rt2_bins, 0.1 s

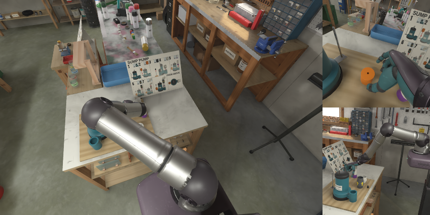R 648 152 953, 17 42 -89, 98 -12 13, 49, tips 15 3 124, 15 90 125, 7 43 75, -10 40 66, -21 39 60. Base. Camera 13 129 1764, 57 -22 -80, -36 -93 0

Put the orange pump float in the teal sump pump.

0 129 128 127 128 128 127 126 128 128 128 128 128 128 128 128 128 128 128 128 128 128 128 128 128 128
